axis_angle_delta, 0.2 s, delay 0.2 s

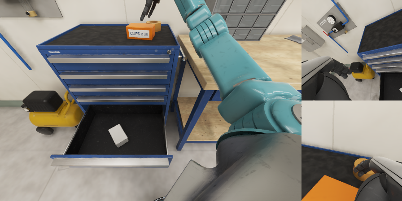R 734 -524 691, 44 30 -85, 56 -83 0, 96, tips 15 -20 119, 21 113 120, 4 114 121. L 473 -20 911, 0 0 -100, -100 0 0, 96, tips 15 12 123, 21 -106 124, 4 -106 125. Head -45 46. Camera 224 -57 789, 49 -49 -72, -71 -71 0

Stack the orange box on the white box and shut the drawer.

right position: 2.0 1.2 -4.6; rotation: 0.19 -0.78 0.59 0.1; thumb: 0.0 0.0 0.0; index: 0.0 0.1 0.0; middle: 0.0 -0.1 0.0
left position: 0.0 0.0 0.0
